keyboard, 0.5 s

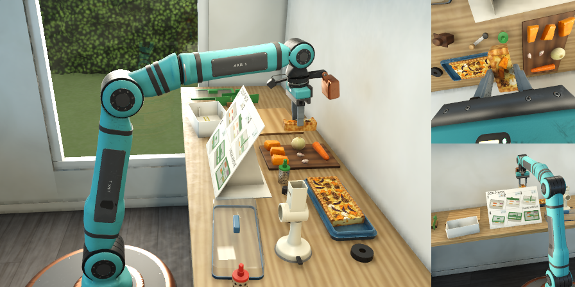R 280 514 1275, 10 99 2, -15 0 99, 42. Base. Camera 761, 0 43 90, 100 -1 0

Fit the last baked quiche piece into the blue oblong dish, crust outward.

> d47 f53 s121 x2
